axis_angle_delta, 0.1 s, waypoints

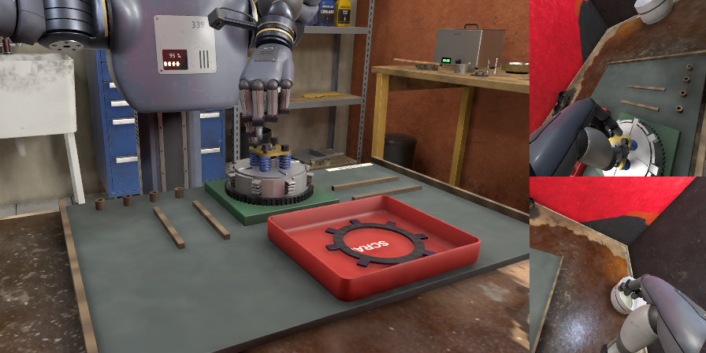R 461 -346 297, 0 0 -100, 92 -39 0, 96, tips 15 -12 123, 21 106 124, 4 106 125, -13 107 122, -28 104 102. L 434 25 114, 0 0 -100, -82 58 0, 5, tips 15 -32 124, 15 -61 126, 6 -44 74, -10 -40 66, -21 -39 60. Camera 1061 -232 268, -87 38 -31, 40 92 2

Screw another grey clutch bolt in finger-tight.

right position: 0.0 0.1 0.0; rotation: -0.73 0.60 0.33 0.3
left position: -0.1 0.0 0.0; rotation: 0.00 0.00 1.00 14.0; gripper: 0.5; thumb: 0.0 0.0 0.0; index: 0.1 0.0 0.0; middle: 0.0 0.0 0.0; ring: 0.0 0.0 -0.1; little: 0.1 0.0 -0.1
